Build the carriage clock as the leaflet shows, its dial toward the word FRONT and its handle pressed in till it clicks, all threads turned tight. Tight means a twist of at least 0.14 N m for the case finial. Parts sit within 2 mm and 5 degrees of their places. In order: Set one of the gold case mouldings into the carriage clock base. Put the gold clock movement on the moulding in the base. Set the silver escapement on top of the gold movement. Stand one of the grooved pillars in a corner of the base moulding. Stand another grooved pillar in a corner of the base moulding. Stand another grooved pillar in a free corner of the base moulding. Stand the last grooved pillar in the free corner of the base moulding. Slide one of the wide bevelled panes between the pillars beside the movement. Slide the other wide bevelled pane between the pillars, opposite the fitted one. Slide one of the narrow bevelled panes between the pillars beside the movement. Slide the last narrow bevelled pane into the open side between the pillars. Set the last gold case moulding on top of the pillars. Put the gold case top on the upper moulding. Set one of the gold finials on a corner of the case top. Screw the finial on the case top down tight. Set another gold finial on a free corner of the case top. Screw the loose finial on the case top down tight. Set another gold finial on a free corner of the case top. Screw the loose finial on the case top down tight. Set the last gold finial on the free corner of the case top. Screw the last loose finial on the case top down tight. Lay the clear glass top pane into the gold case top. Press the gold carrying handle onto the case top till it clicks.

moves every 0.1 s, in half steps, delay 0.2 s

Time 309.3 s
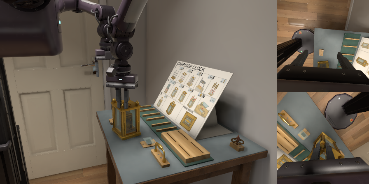C516 R482565429500600500417500555016e507454372 L459546493500600500595500532092e412454543

R496500496500618500500e504528488
R496500496500616500500
R496500498500616502500
R496500498500618502500e502526490 Le504502500
R496500498500618500500
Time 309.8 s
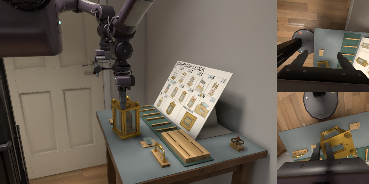C516 R482565428500600500502500600016e508463368 L459546493500600500595500532092e411454543

R496500498500618500500
R496500498500618502500e500522492
R496500498500618502500e500504500
R496500498500618500500e500502502
R496500498500618500500e500502502
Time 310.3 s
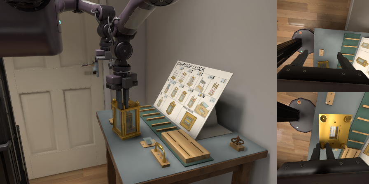C516 R482565428500600500591500542016e508467366 L459546493500600500595500532092e411454544

R498500498500618500500e502498500
R498500498500618500500 Le504496498
R498500498500610500500
R498500498502568500500
R498500498502524500500
